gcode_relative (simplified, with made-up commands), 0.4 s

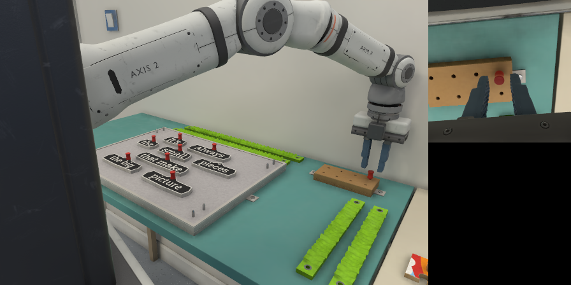R -64 -728 860, 0 -1 -100, -97 -24 0, 26. Base. Camera -386 -16 1183, 75 -55 -36, -59 -81 0

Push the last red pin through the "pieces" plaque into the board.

G91 G1 X0.0 Y0.8 Z-17.0
